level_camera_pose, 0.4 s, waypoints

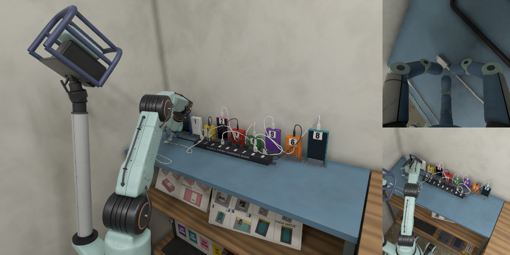R -187 500 1211, -46 85 26, 73 53 -43, 15, tips 0 -16 133, 13 7 133, -13 8 133. Base. Camera 527, -4 34 94, 99 11 0
R453625553454585526573553457015t500500500i500500500m500500500 B500500500

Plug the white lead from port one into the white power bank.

R451630553453585525574553460015t500501500i499500500m501500500
